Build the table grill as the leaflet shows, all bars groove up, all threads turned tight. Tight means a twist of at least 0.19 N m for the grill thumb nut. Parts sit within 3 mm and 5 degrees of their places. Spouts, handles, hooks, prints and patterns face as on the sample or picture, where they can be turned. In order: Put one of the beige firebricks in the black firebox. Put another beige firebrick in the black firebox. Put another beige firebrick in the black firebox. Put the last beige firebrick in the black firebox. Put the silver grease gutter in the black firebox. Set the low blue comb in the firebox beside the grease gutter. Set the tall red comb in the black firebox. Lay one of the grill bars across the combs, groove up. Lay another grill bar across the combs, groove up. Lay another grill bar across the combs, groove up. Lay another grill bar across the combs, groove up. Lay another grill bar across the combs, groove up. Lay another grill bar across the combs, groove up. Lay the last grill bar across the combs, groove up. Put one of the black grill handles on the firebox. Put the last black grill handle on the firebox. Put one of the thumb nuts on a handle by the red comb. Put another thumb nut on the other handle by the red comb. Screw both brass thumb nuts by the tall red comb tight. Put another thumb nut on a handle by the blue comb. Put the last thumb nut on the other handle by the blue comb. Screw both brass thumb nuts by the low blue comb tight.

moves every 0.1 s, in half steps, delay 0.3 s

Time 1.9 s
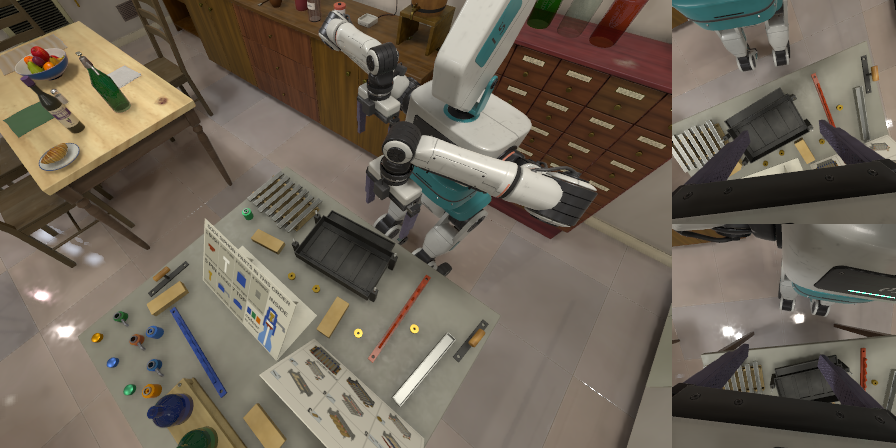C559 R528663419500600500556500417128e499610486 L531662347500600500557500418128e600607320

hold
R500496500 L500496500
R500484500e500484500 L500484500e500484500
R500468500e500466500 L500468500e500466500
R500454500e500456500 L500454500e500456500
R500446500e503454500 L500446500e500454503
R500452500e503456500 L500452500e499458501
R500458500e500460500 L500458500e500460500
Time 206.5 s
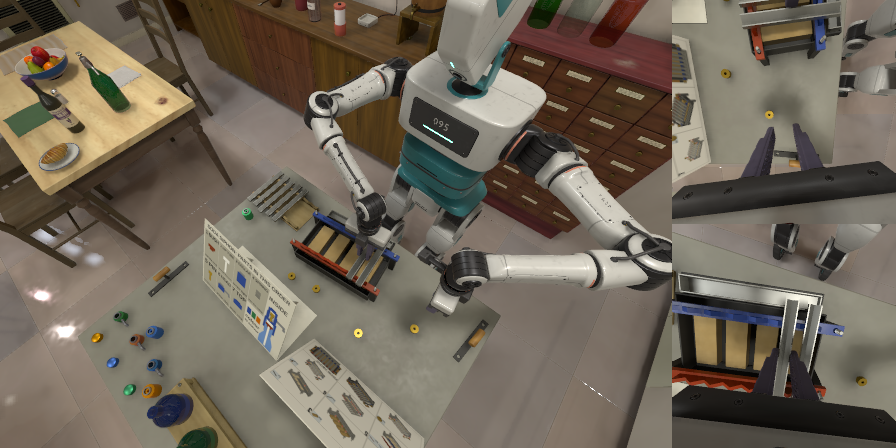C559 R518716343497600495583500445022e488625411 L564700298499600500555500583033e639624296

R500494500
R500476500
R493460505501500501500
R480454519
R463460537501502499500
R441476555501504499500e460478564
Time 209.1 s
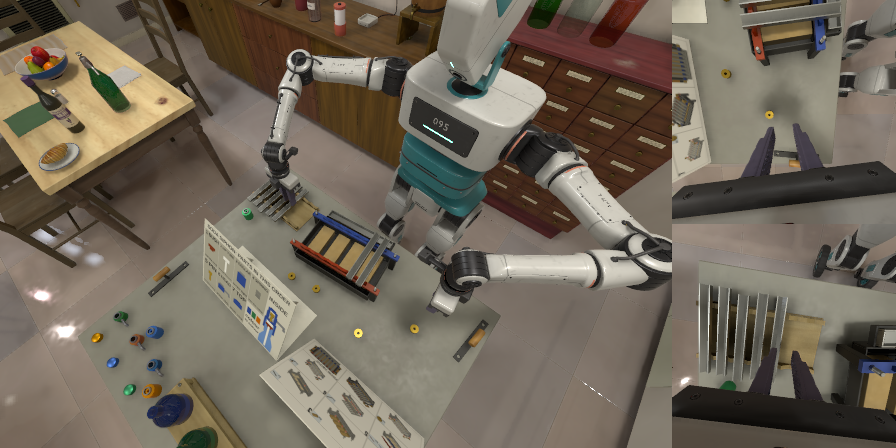C559 R447728410500600501575500434027e470630474 L564699298499600500555500584033e639624296

hold
hold
hold
hold
hold
R507506504
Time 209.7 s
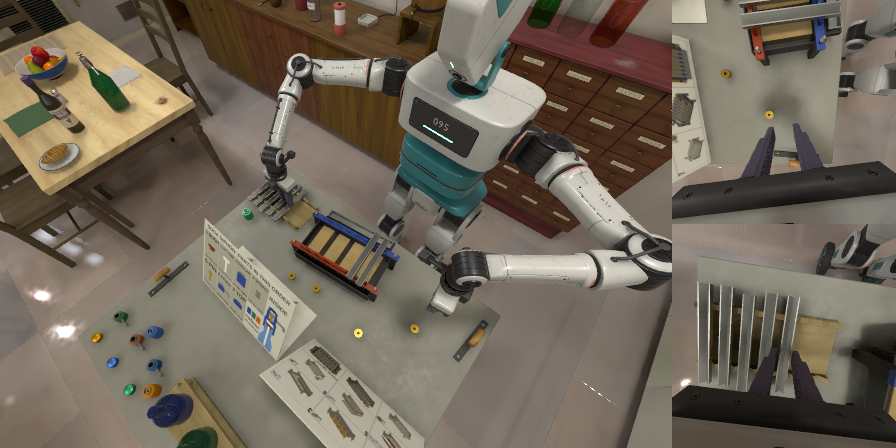C559 R444734412500600500575500434027e470633474 L564700298499600500555500584033e639624296

R512512508
R510518507
R504520501
R500520500
R500516500
R500510500499500501500
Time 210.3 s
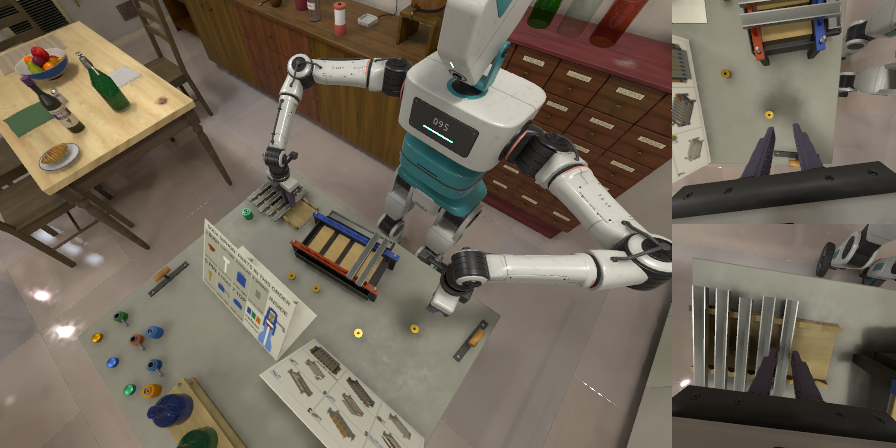C559 R446737413500600500575500434027e470634475 L564700298499600500555500583033e639624296

hold
hold
R500500500500500500473
hold
hold
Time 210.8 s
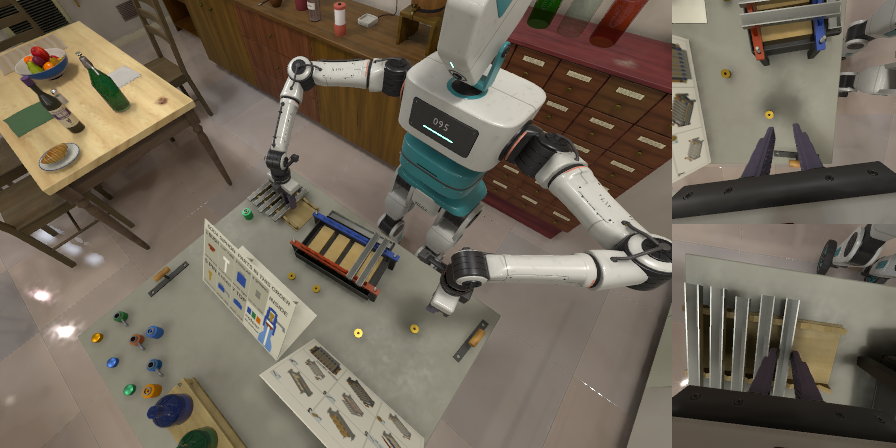C559 R446740413499600500575500433027e470636474 L564700298499600500555500583033e639624296

hold
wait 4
R500478500
R503456497
R512434484e502472507
R527426473500498500500e501464501
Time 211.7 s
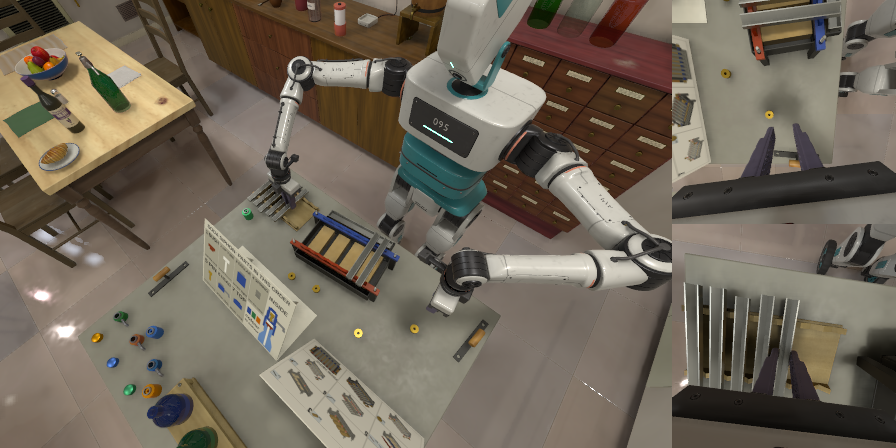C559 R446740413500600500575500434021e470636474 L564700298499600500555500584033e639624296

R542424457500496500500
R554428444500496500500
R560428438499496501500
R561430439497496500500
R561434437499496499500e500468456
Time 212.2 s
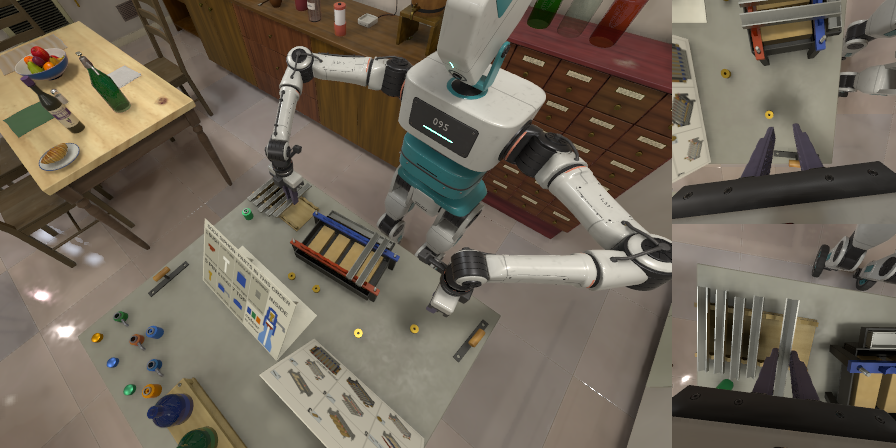C559 R453722406499600500576500435021e471629475 L564700298500600500555500584033e639624296

R564442434499496499500e501468446
R569464428499496501500e502476436
R575486425499494501500e504486425
R576498423497494500500e508492420
R574500422497494500500e512494419
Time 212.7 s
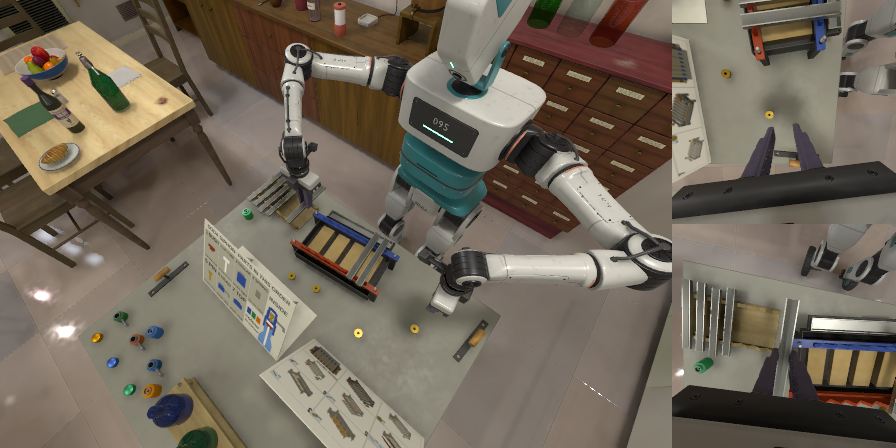C559 R470705388499600498578500438021e470621464 L564700298499600500555500583033e639624296

R576498420497496500500e518496416
R577498422497496500500e524498411
R577500422497494500500e529500415
R573500423496494502500e533502419
R564504434e534508428
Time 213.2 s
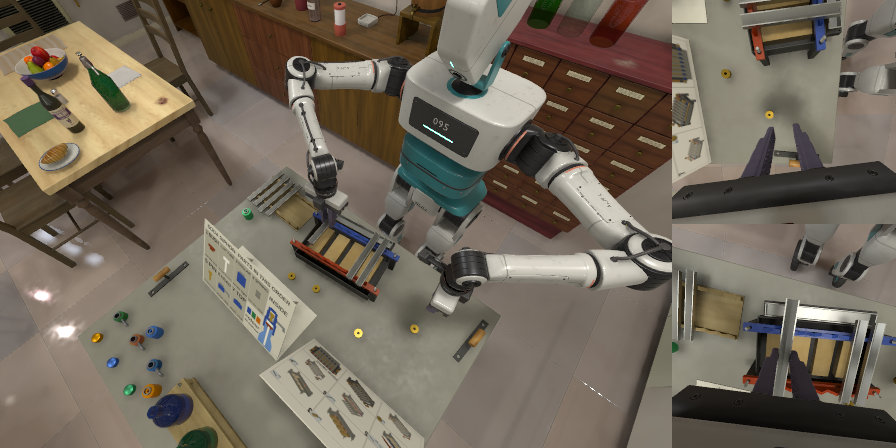C559 R491705367498600497581500441021e473618442 L564700298499600500555500583033e639623296

R552508447497496500500e529508445
R534516466
R519522482
R508526491
R503528497
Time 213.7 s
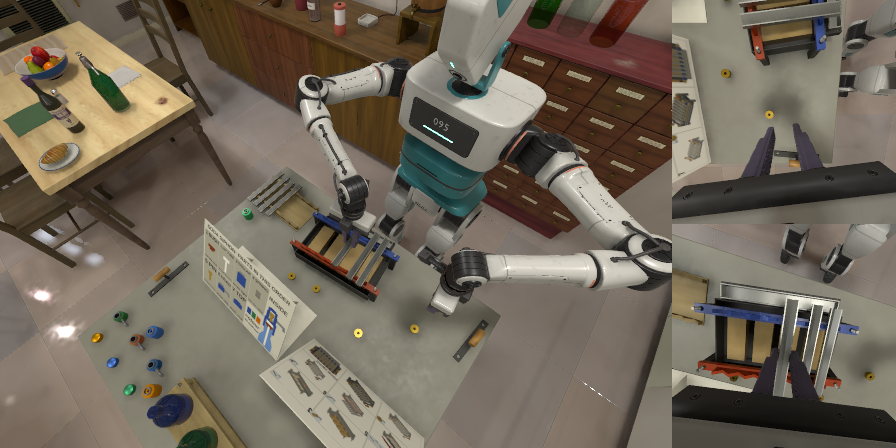C559 R508706349497600495584500445021e482619421 L564700298499600500555500583033e639624296

R500528500
R500526500
R500516500
hold
hold
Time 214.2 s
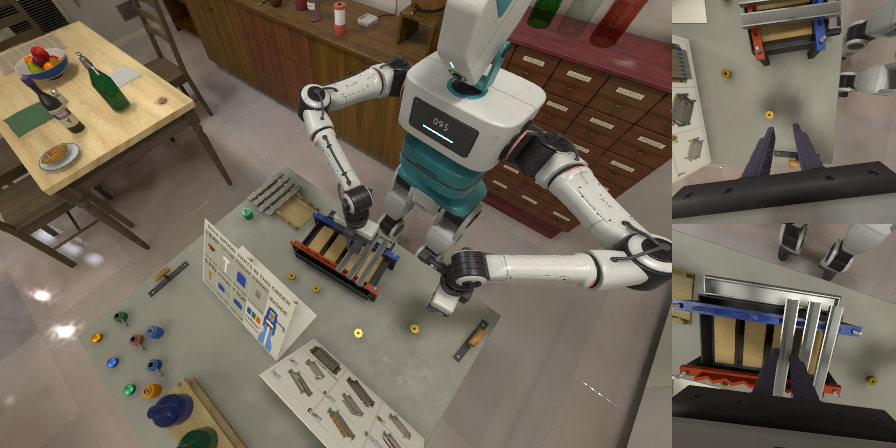C559 R510714348497600495583500445021e483624417 L564700298499600500555500583033e639624296

hold
hold
R500500500500500500510
R500500500500500500506
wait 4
R500490500
